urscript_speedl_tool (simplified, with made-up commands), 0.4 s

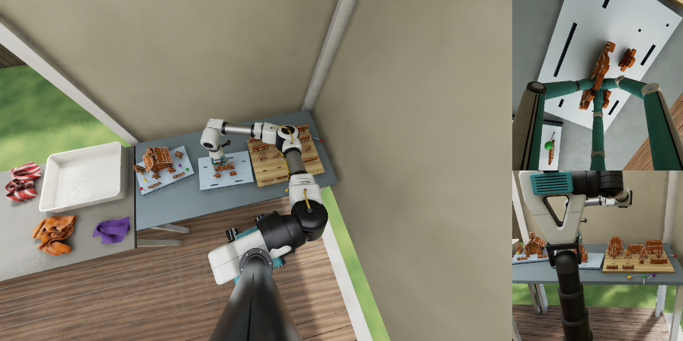R -211 1064 456, 2 100 0, 11 0 -99, 2, tips 0 -11 199, 6 2 198, -3 3 199. Base. Camera 1185, 0 93 36, 100 0 0

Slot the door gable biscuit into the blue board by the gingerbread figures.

speedl(in_tool([0.001, -0.001, 0.009, 0.00, 0.00, 0.00]), a=5)
rq_move(228)
set_thumb([0.000, 0.000, 0.000])
set_index([0.000, 0.000, 0.000])
set_middle([0.000, 0.000, 0.000])
set_base([0.000, 0.000, 0.000])
